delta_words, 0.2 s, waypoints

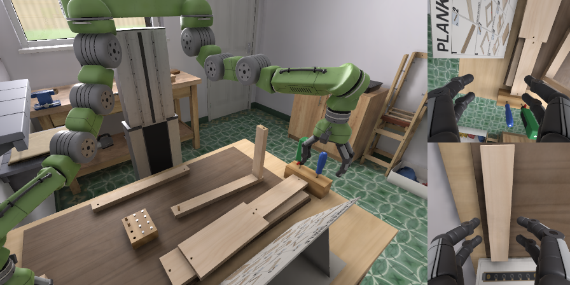R -456 638 239, 8 99 -11, 82 0 58, 64, tips 18 -40 147, 18 40 147, -18 40 147, -18 -40 147. L 337 411 553, 1 100 0, -73 0 68, 89, tips 18 52 147, 18 -52 147, -18 -52 147, -18 52 147. Base. Camera 700, -1 52 86, 100 1 0

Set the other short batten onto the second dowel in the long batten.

R left 1 down 17 tipaway 0 open 1t500500500i500500500m500500500r500500500 L right 0 tipaway 0 open 1t500500500i500500500m500500500r500500500 B500500500
